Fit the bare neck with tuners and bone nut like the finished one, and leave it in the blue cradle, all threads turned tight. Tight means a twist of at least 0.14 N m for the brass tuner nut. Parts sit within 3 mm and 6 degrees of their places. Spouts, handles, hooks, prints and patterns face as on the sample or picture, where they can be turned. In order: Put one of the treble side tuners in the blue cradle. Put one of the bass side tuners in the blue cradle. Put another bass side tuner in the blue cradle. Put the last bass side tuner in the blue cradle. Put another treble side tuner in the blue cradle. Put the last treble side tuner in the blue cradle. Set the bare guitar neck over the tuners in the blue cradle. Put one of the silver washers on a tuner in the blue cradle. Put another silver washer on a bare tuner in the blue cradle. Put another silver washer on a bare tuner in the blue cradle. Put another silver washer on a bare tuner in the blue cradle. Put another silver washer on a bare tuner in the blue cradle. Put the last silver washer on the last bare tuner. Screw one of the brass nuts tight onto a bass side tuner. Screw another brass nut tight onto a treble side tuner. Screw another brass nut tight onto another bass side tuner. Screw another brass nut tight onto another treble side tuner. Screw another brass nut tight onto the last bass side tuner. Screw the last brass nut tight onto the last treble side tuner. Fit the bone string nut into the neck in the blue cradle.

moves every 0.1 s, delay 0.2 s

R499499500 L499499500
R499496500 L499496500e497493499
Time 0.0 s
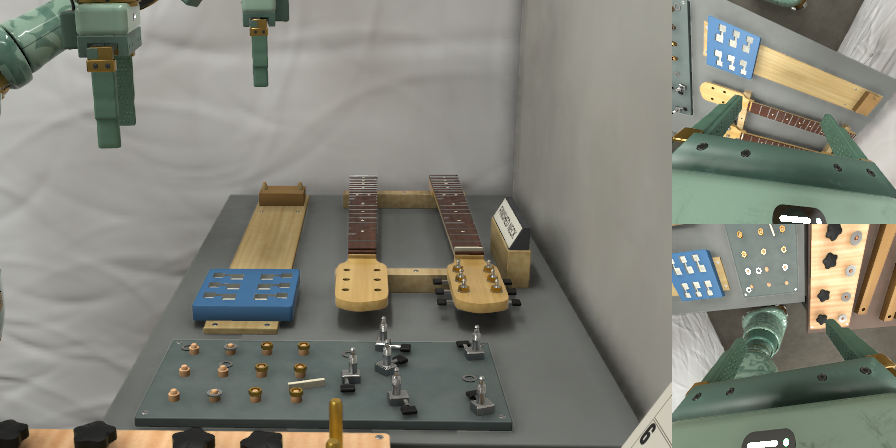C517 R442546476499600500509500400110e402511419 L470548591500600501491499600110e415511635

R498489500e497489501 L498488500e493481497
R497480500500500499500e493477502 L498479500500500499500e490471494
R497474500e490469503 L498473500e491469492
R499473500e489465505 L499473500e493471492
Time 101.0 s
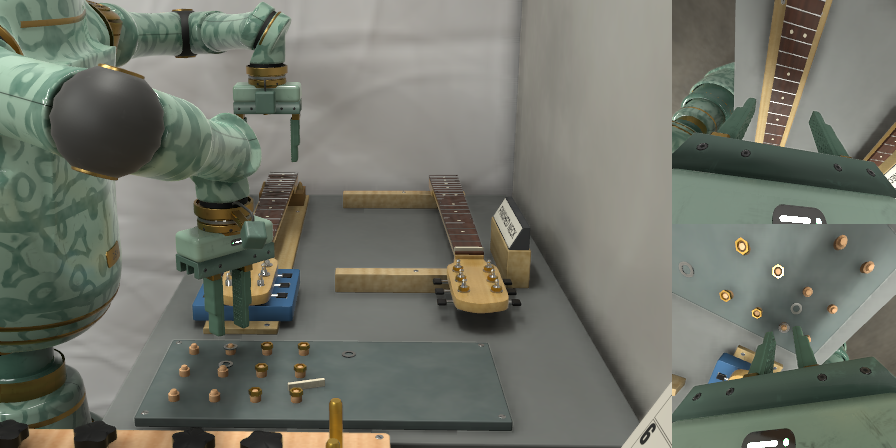C517 R464611502500600501426500432026e450534434 L470586627500600501600500496075e426537684

R500502500
R500510500
R500518500
R500515500
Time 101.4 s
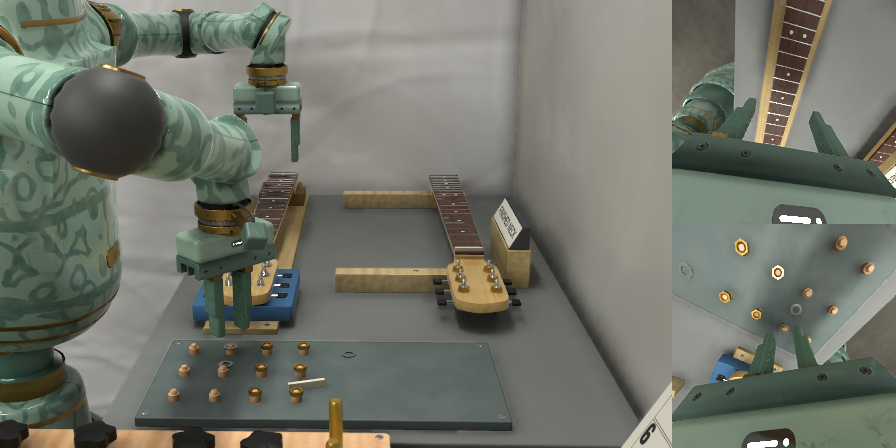C517 R464612502500600500426500432026e450534434 L470586627500600501600500496075e426537684

R500508500
hold
hold
R500499500500500500474
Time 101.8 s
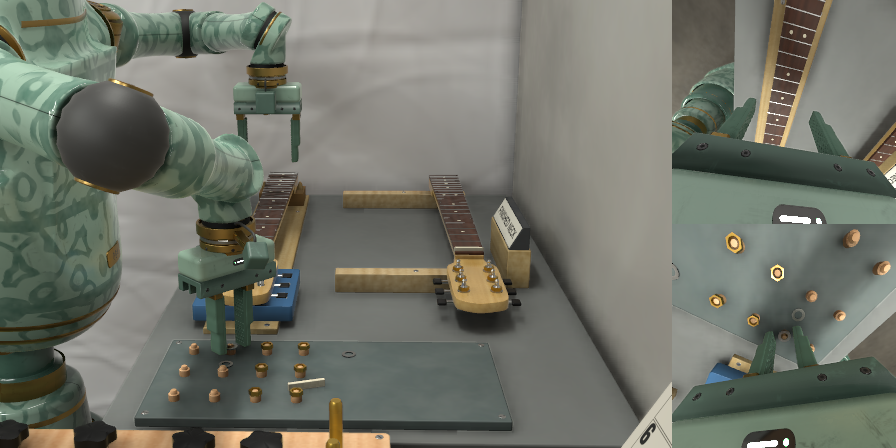C517 R464617502499600500426500433026e451537435 L470586627500600501600500496075e426537684

hold
hold
hold
hold
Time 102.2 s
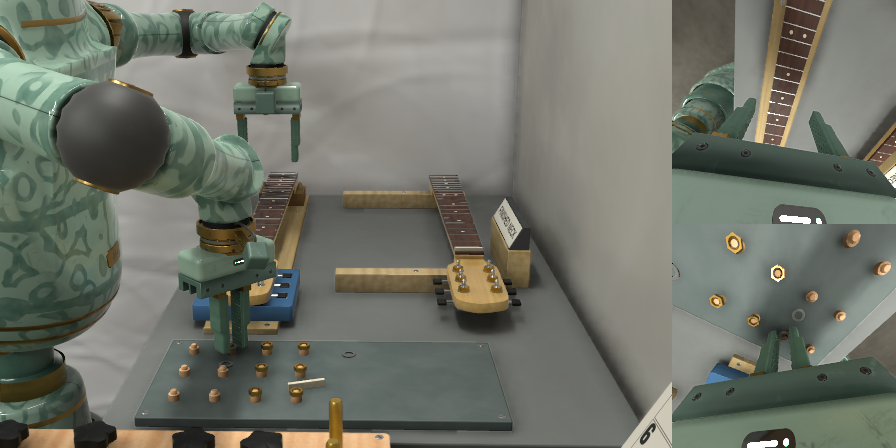C517 R465617502499600500426500433016e451537435 L470586627500600501600500496075e426537684

hold
R499482501
R499467506
R498469525
R496482545
R495490556
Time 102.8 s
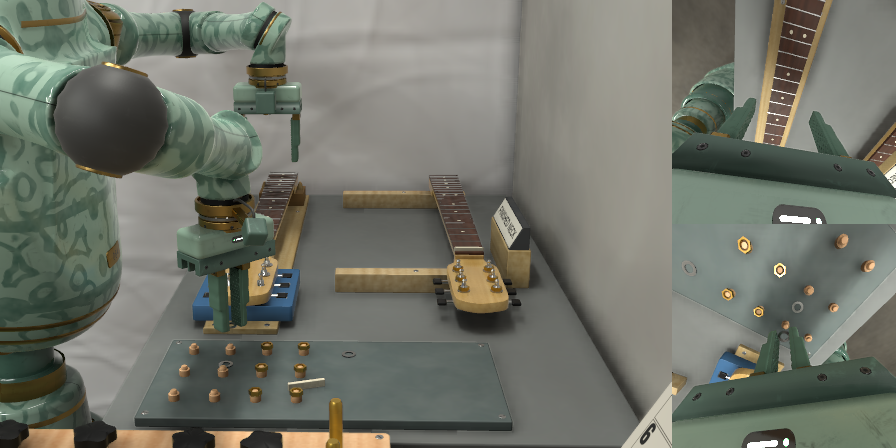C517 R465609504500600500426500433016e451534435 L470586627500600501600500496075e426537684

R495492558
R494492557
R494493556
R495498550
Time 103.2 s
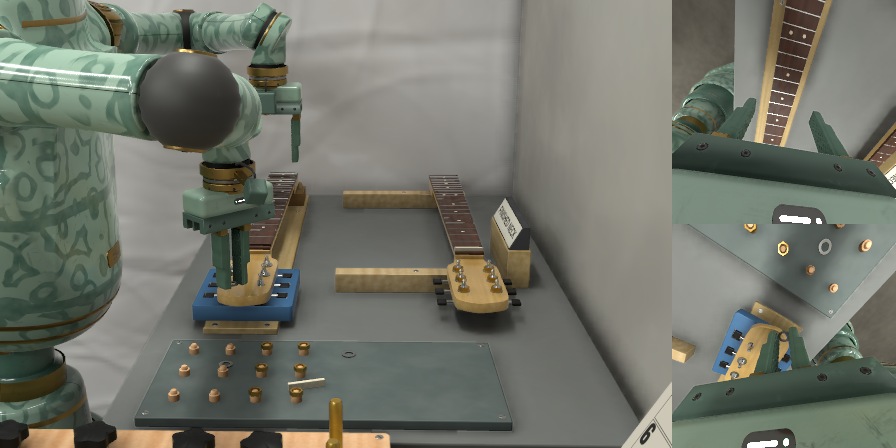C517 R463604526499600499426499433016e464533453 L470587627500600501600500496075e427537684

R497503541
R498504523
R499501508
hold
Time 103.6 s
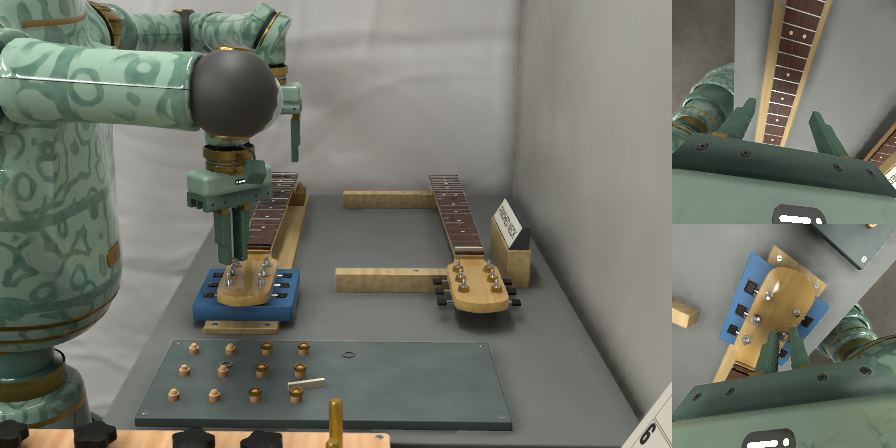C517 R461604546499600499426499433016e471534474 L470587627500600501600500496075e427537684

R500500499
hold
hold
R499505499
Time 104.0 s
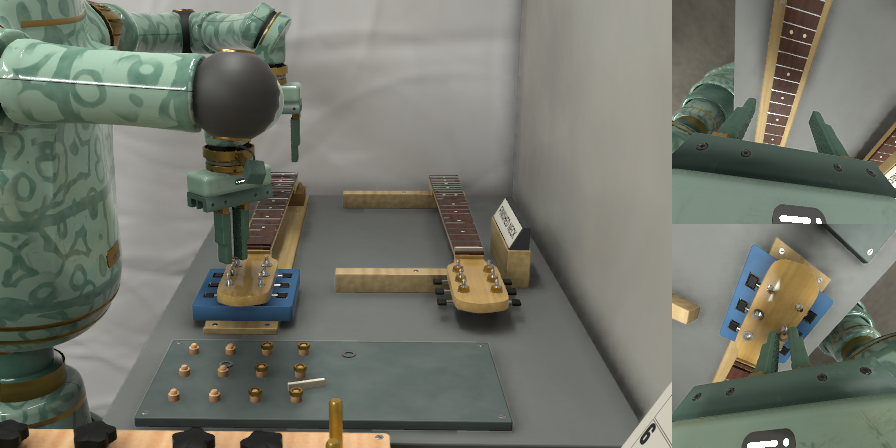C517 R461604546499600500426500433016e472535476 L470586627500600501600500496075e426537684

R499510499
R500512500
R500511500
R499507500
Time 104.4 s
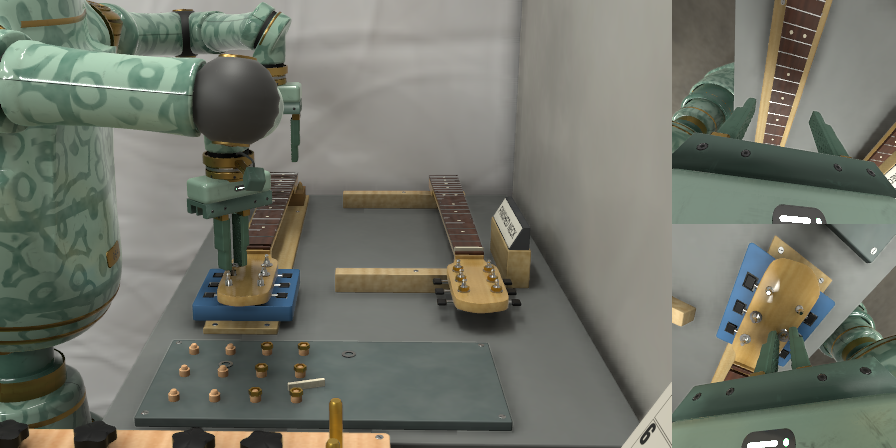C517 R461607546499600500426500432016e472536476 L470586627500600501600500496075e426537684

hold
R500500500
hold
R500500500500500500510
R500500500500500500505
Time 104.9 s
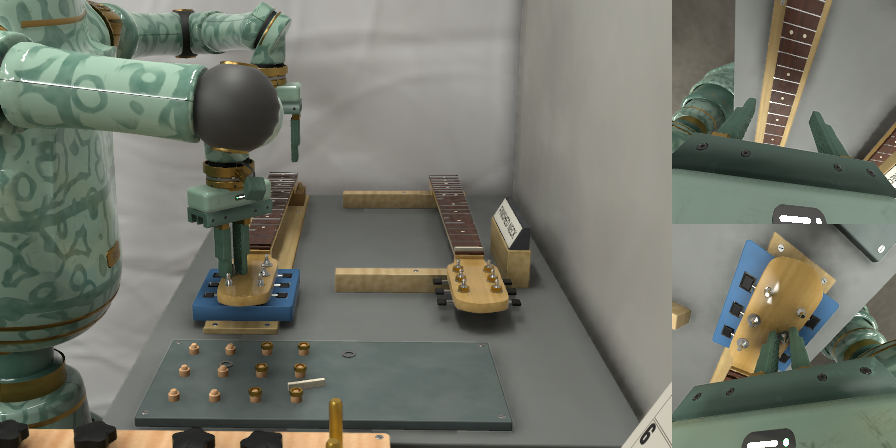C517 R461609546499600500426500432016e472538476 L470586627500600501600500496075e426537684

hold
hold
R499497499
R500485497
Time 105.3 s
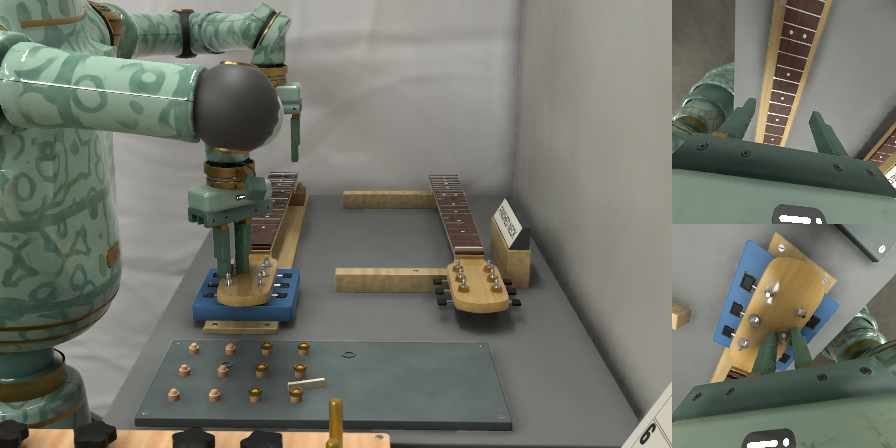C517 R461609546499600500426500432021e472538476 L470586627500600501600500496075e426537684

R500473491500501500505
R501478474500502500500
R501491456500503500500
R502502447500504500500
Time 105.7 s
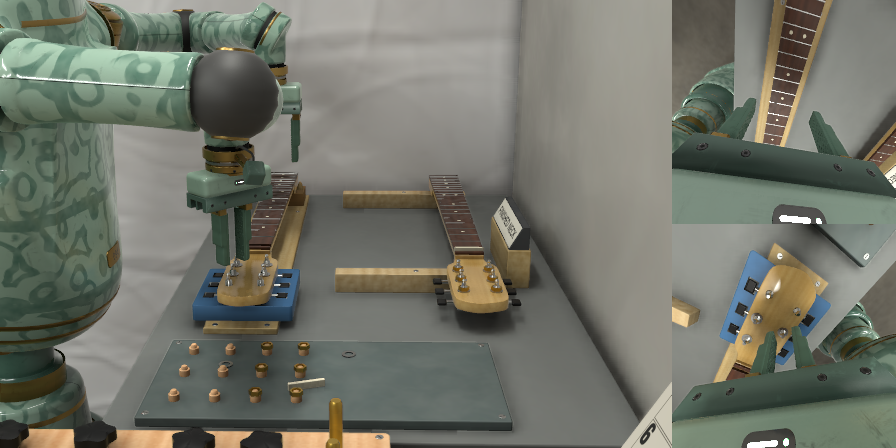C517 R461602544500600500426500433026e471535474 L470587627500600501600500496075e426537684

R502506446500504500500
R502510447499504500500
R503513448499504500500
R503515448499504500500
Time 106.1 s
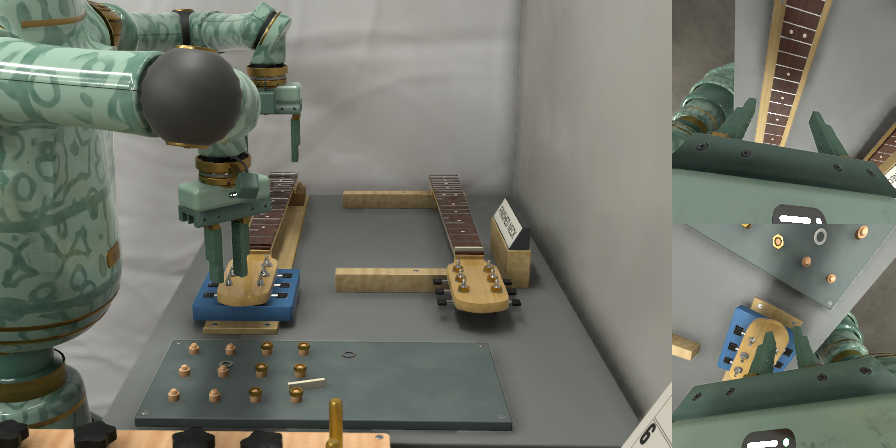C517 R462603522500600501422500437026e464532454 L470586627500600501600500496075e426537684

R502516449500503500500
R502516455500503500500
R501515464499503500500
R500510479
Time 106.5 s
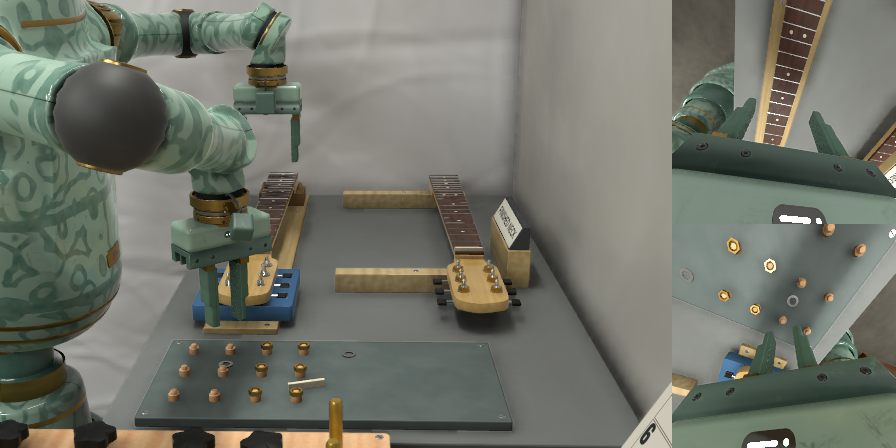C517 R463610501500600501419500441026e450533435 L470586627500600501600500496075e426537684

hold
hold
hold
hold
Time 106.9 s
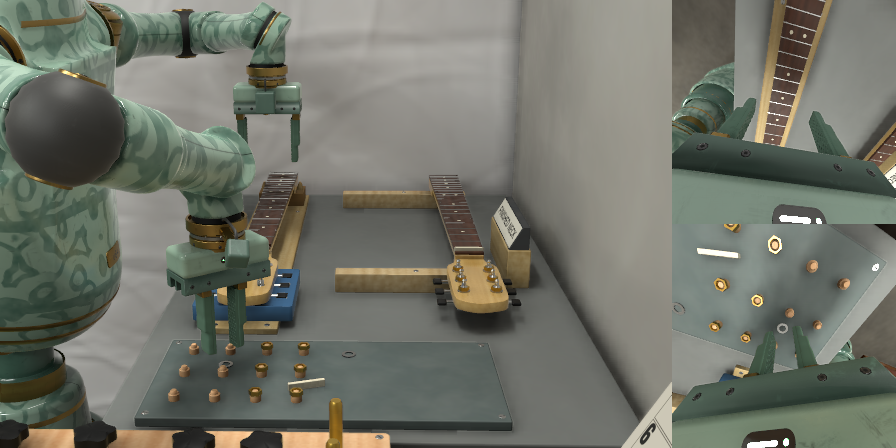C517 R463613494500600500418500443026e443534428 L470586627500600501600500496075e426537684

R501510500
R502519500
R501517500
R500507501
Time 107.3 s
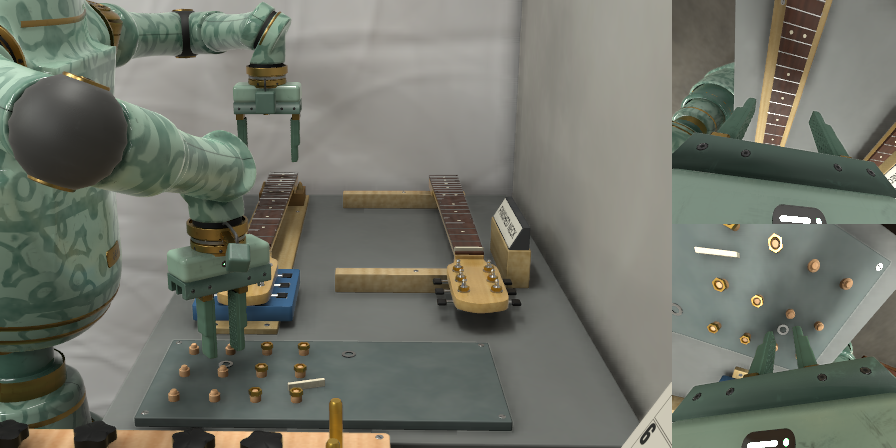C517 R463616494500600500418500443026e443535428 L470586627500600501600500496075e426537684

R500501500
R500501500500500500474
hold
hold
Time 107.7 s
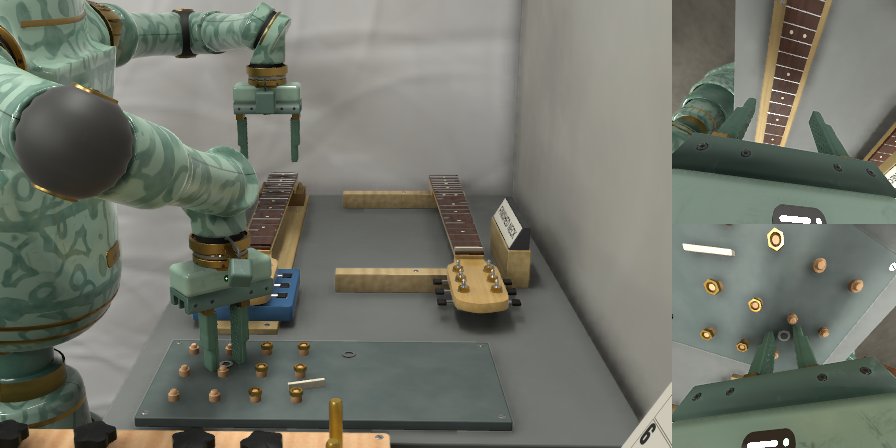C517 R464619494500600500418500443026e444537429 L470586627500600501600500496075e426537684

hold
hold
hold
R500483501
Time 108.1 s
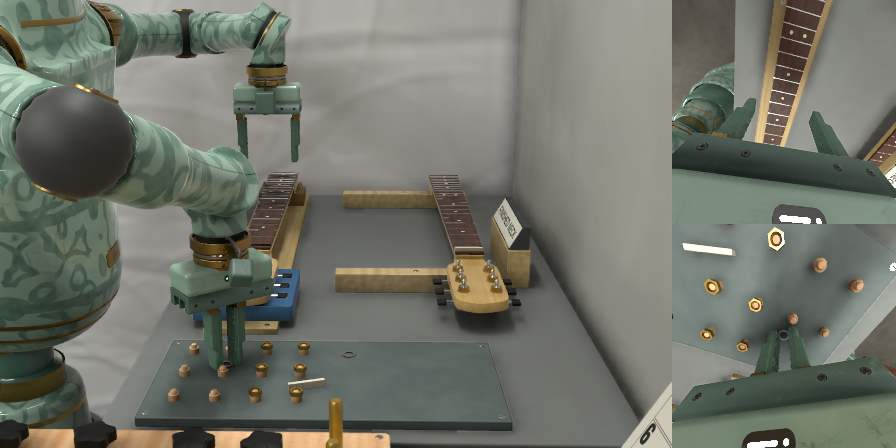C517 R464619494500600500418500443015e444537429 L470586627500600501600500496075e426537684

R500468505
R503468523
R506480543
R510487554
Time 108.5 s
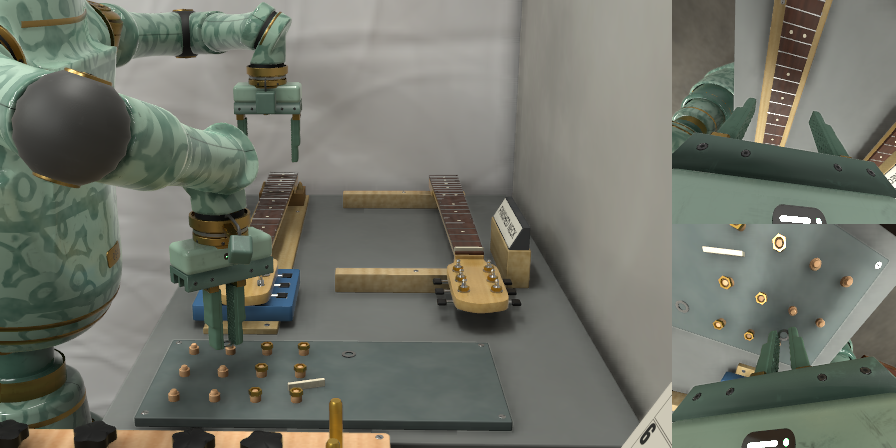C517 R464611495500600500418500443015e444534429 L470586627500600501600500496075e426537684

R510489556
R508489555
R508490554
R507495549
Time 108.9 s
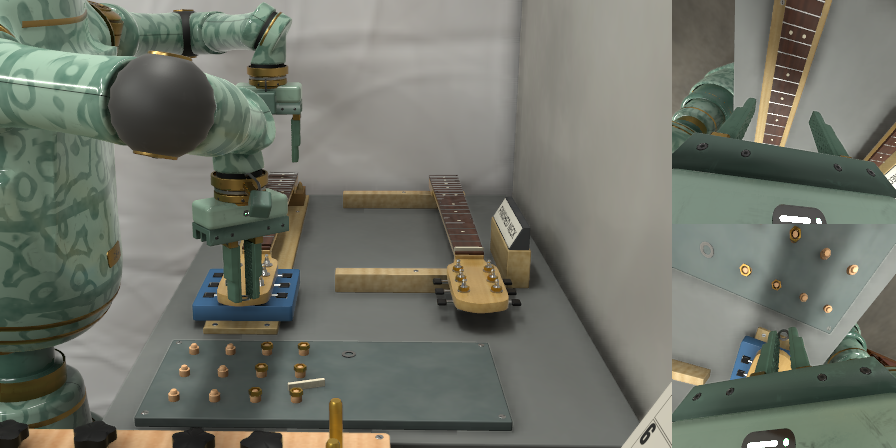C517 R468605517499600499418499443015e459533445 L470587627500600501600500496075e427537684

R507500540
R504502523
hold
hold
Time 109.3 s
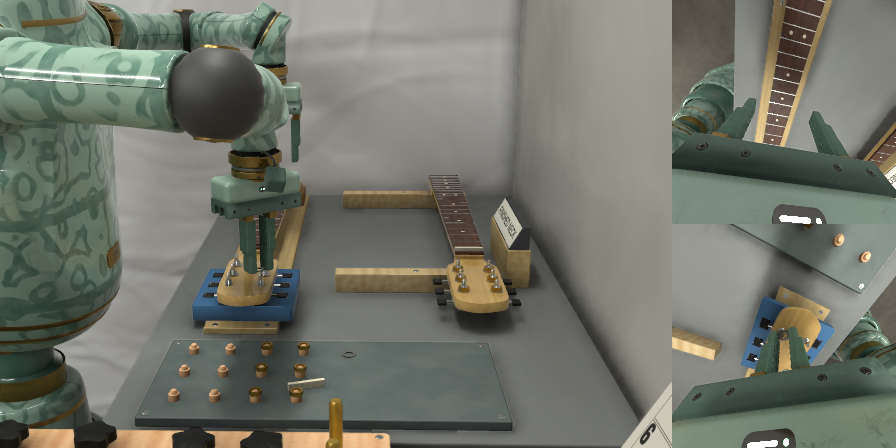C517 R471604536499600499418499443015e469533464 L470587627500600501600500496075e427537684

hold
hold
hold
R499505500
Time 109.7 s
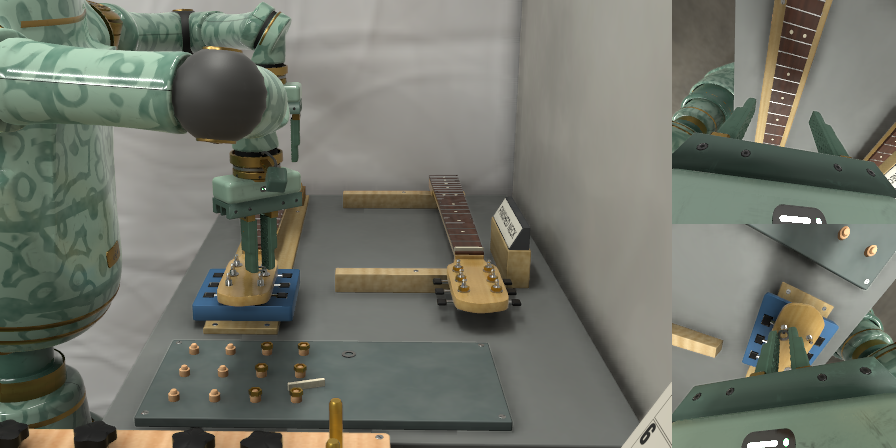C517 R471604536500600500418500443015e469533466 L470586627500600501600500496075e426537684

R499510500
R499513500
R500512499
R499507499
